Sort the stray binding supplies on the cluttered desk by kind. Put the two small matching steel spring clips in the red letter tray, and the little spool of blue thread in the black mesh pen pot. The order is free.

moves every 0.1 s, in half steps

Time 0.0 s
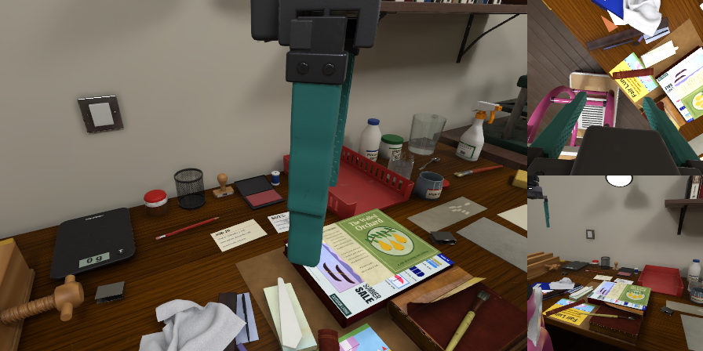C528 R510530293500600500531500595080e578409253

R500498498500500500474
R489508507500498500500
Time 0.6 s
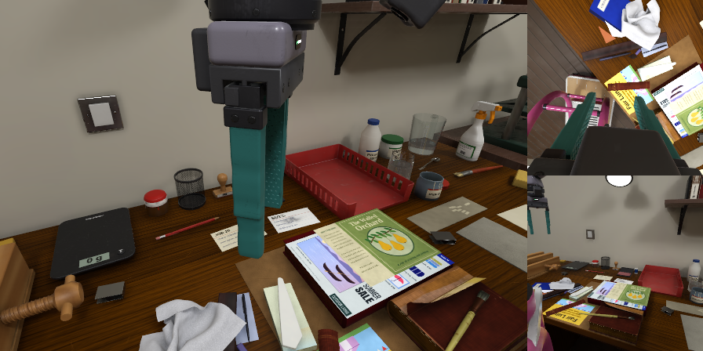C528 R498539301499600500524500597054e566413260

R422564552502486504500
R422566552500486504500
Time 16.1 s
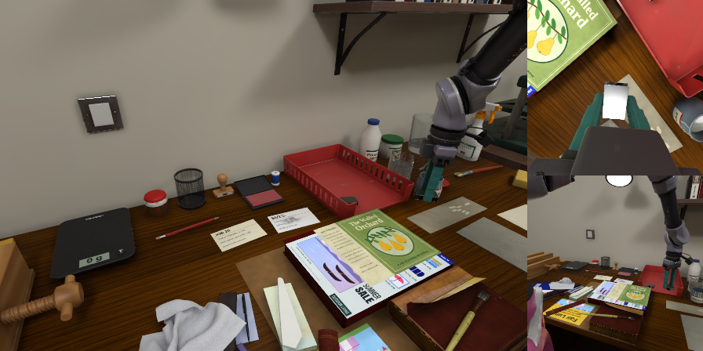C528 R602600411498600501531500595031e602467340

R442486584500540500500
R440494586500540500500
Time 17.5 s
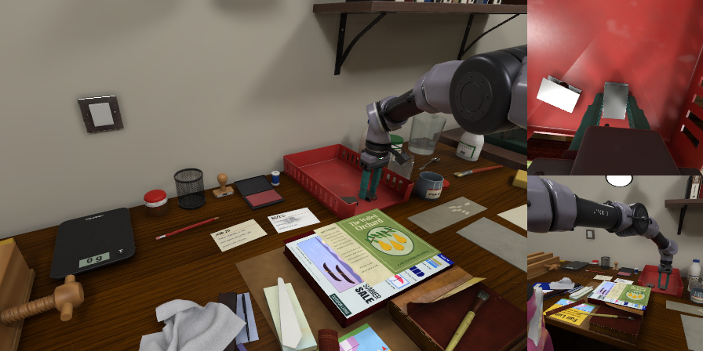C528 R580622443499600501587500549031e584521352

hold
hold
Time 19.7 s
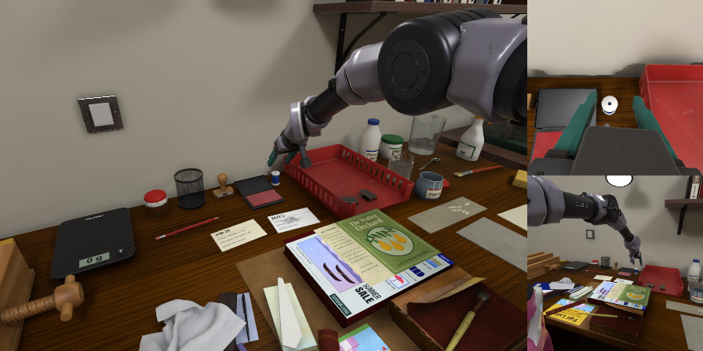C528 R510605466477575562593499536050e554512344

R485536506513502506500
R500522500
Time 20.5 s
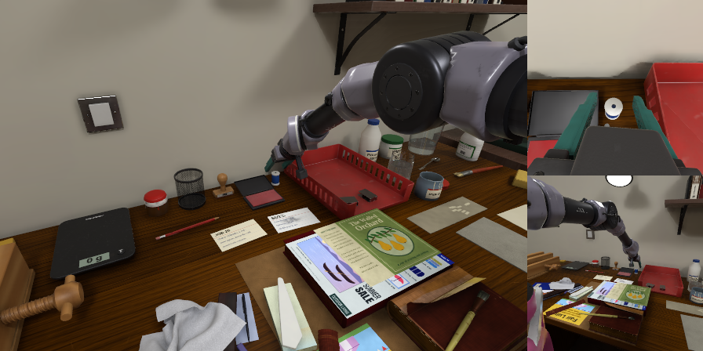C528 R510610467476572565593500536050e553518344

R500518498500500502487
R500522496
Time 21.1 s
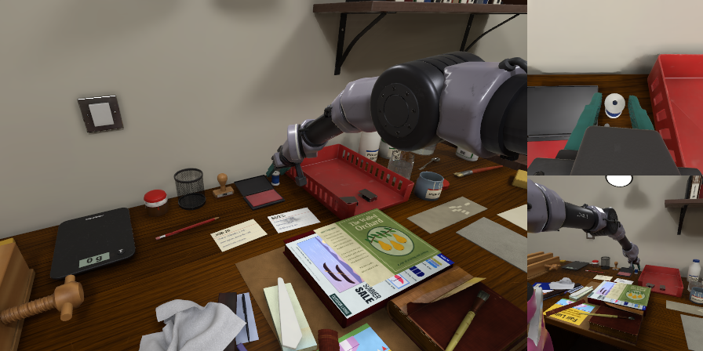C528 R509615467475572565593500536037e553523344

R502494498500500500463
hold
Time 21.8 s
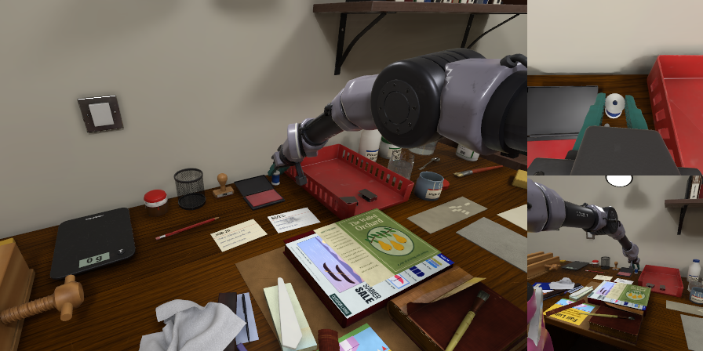C528 R509614467475572565593500536026e553521344

R500444498
R500454498
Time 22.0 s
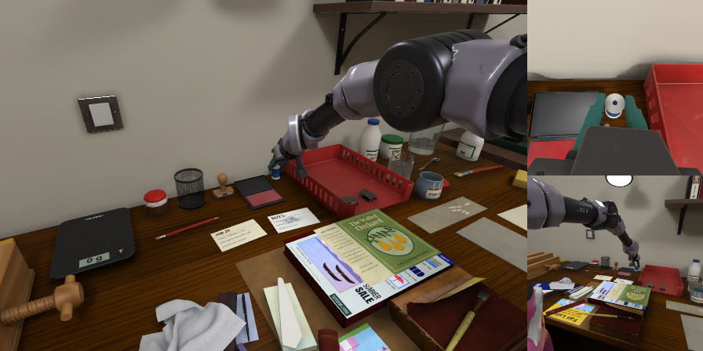C528 R509608467475572565593500536026e553516344

R502472496
R502488498
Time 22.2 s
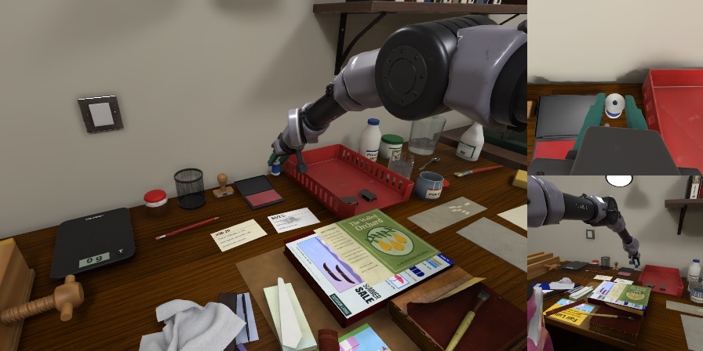C528 R509605467475572565593500536026e553513344

hold
hold
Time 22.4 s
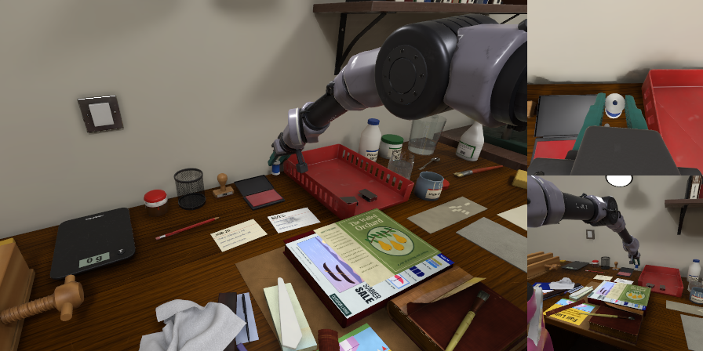C528 R509605467475572565593500536026e553513344

R489472491500498500500
R474446485502494500500
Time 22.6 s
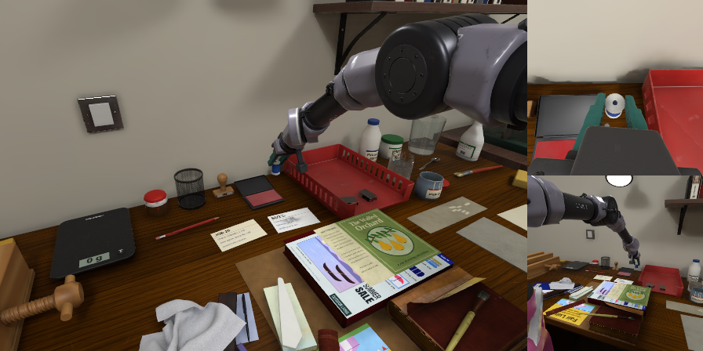C528 R509605467475572565593500536026e553512344

R454418477502490500500
R443416469500488500500
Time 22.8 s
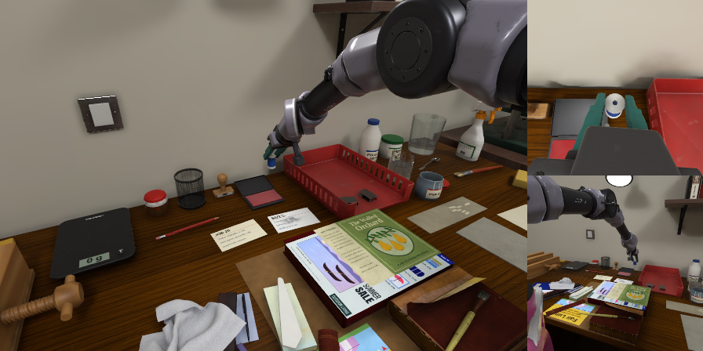C528 R504597465473571565592500539026e552505343

R426422461500488500500
R412444456500486500500
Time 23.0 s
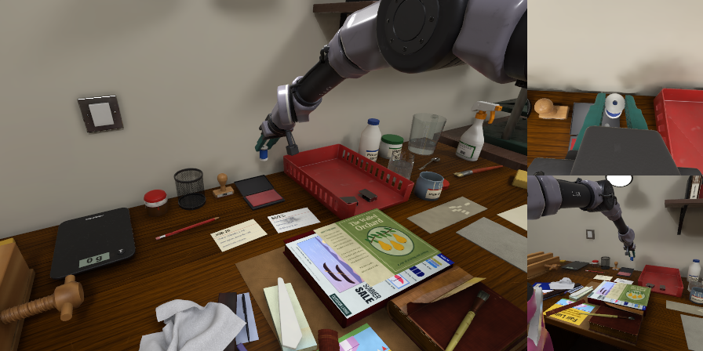C528 R497588461470571563590500543026e549498341

R401466453502486502500
R399484450502488502500
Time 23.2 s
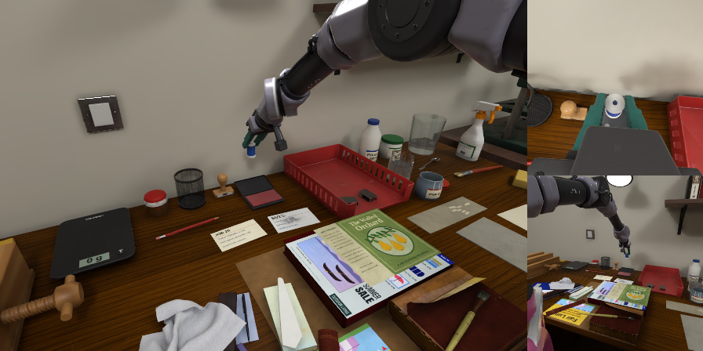C528 R487585457467571562588500547026e545496338

R395492448502488502500
R393496448502488500500
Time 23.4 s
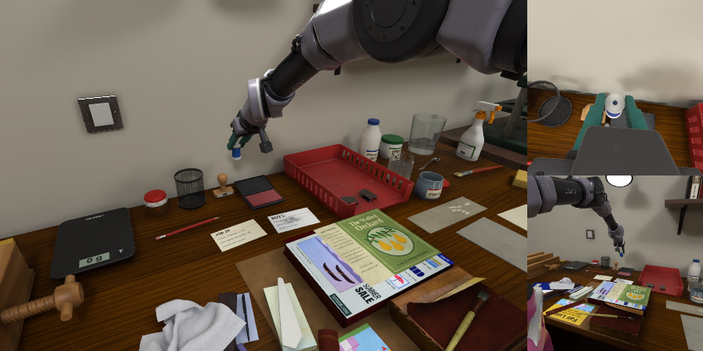C528 R476585452464570561586500551026e540496336

R397496450502488500500
R395498448502488500500
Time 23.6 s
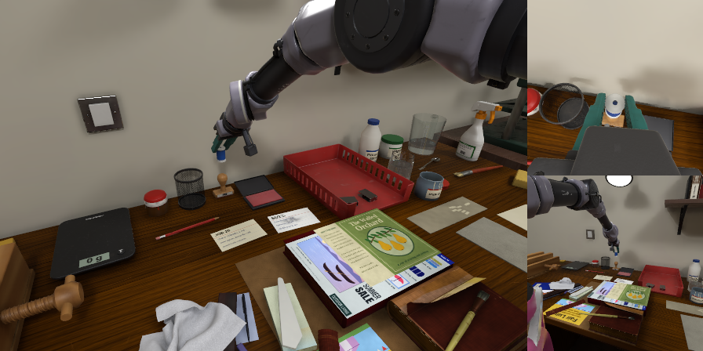C528 R465585447461570560584500554026e535498333

R405498451502488502500
R412498456502490502500
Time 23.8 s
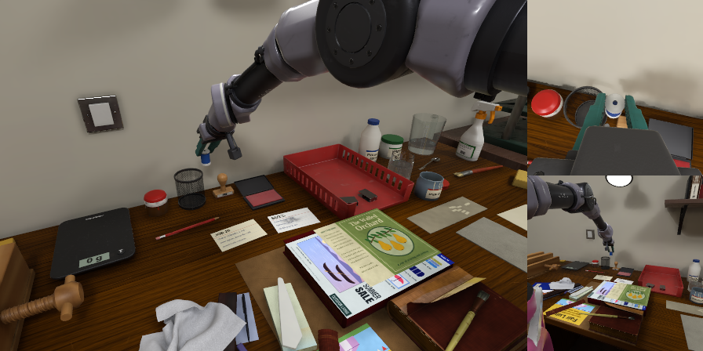C528 R455585442459570558582500558026e530501330

R439502469
R460510479500496500500
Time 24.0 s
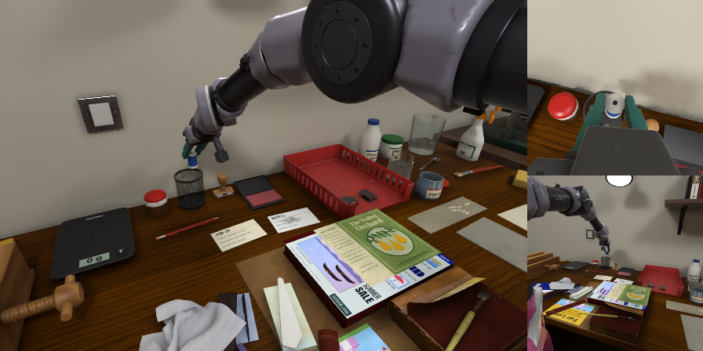C528 R448585439457570558580500560026e527504328

R483506490
hold
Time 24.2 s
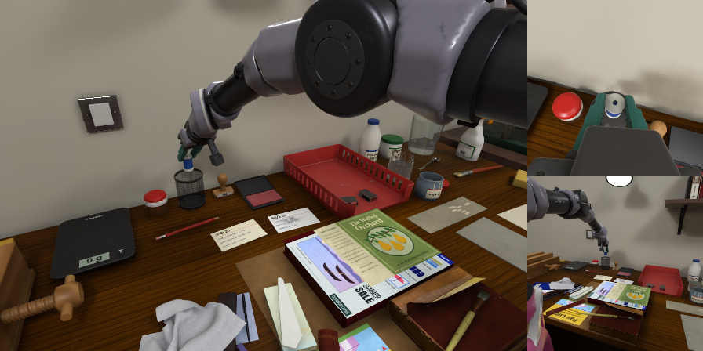C528 R445587438457570557580500561026e526507327

hold
hold
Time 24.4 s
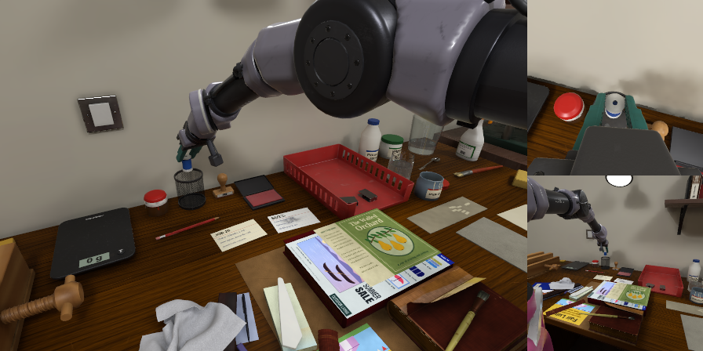C528 R445587438456570557579500561026e526507327

hold
R502496498
hold
R504496498
hold
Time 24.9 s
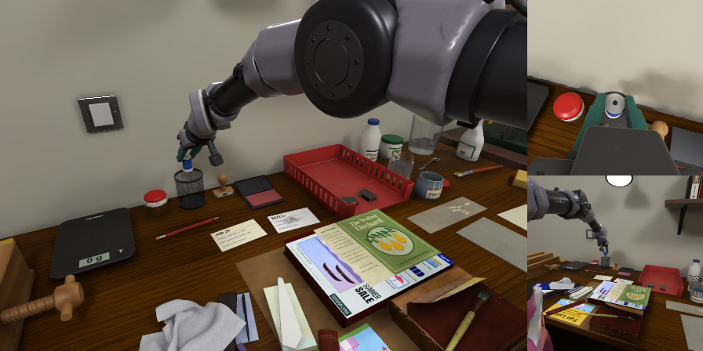C528 R445587438456570557580500561026e526507327

hold
hold
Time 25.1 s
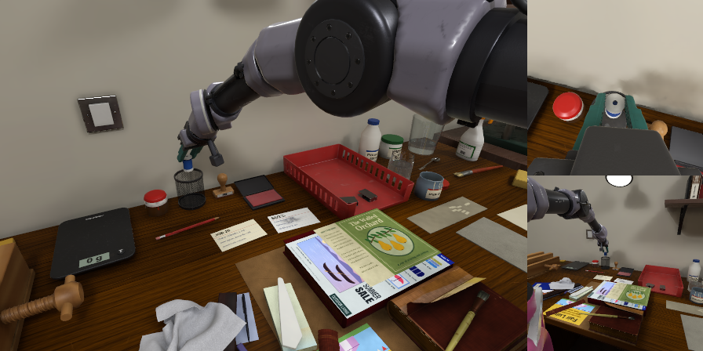C528 R445587438456570557580500561026e526507328

R500516498
R500538498
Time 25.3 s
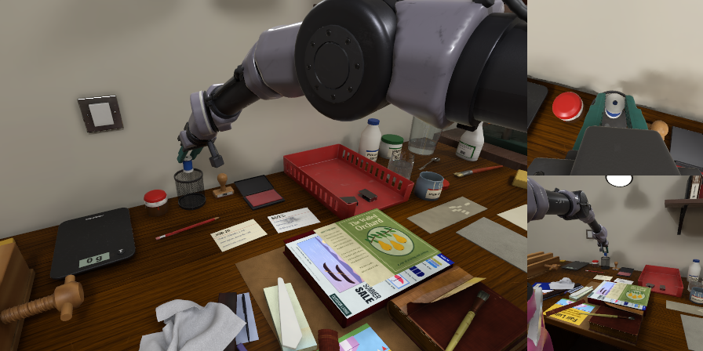C528 R445589438457570557580500561026e526508328

R500552500
R500544500
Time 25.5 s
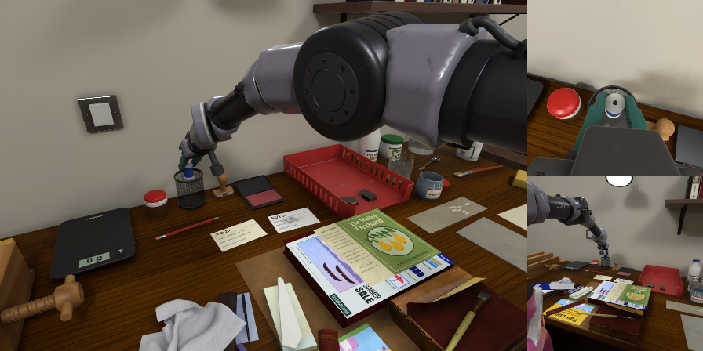C528 R445595438457570557580500561026e526513328

R500538500
R498532500
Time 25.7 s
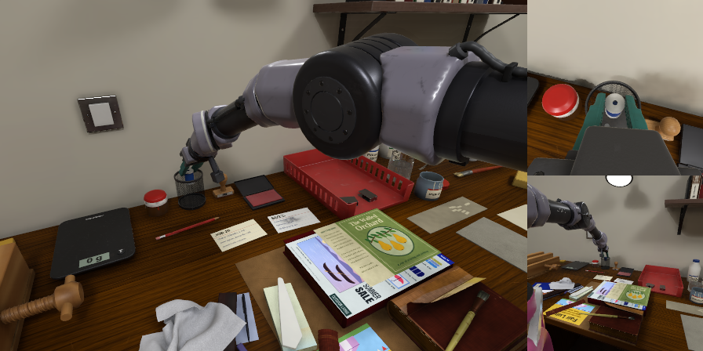C528 R445599438457570557580500561026e526518328

R498526502
R498522500502498500515
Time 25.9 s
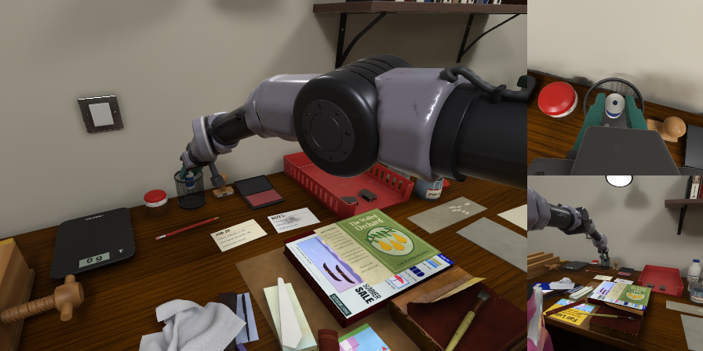C528 R445601438457570557580500561026e526523328

R500512498502498500505
hold
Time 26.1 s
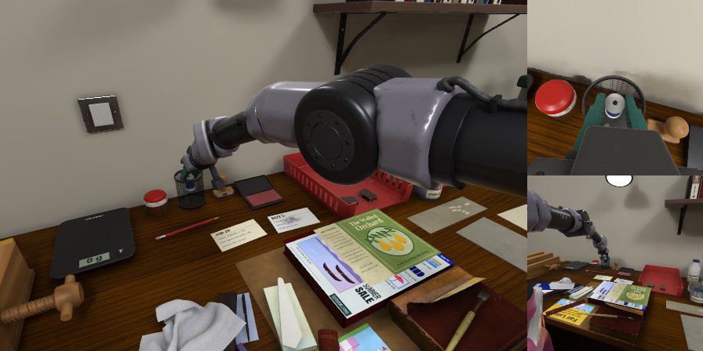C528 R445603439456569557579500561035e527526328

hold
R502496498
